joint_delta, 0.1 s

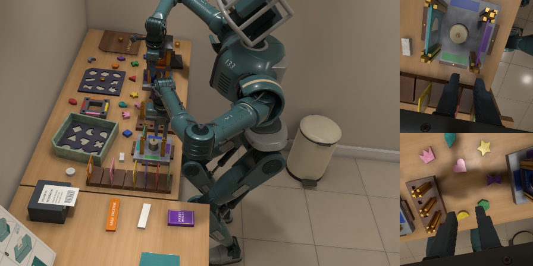R joints 111 52 -104 124 -78 85 80, 365 -188 194, 0 0 -100, -17 -99 0, 26. L joints 98 44 -98 125 93 -85 -20, 355 137 149, 0 0 -100, -98 18 0, 21. Torso joints 339. Base. Camera 509 1291 1223, -19 -72 -67, -98 15 12

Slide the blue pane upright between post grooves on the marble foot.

L517587489470509489382500 B500500500
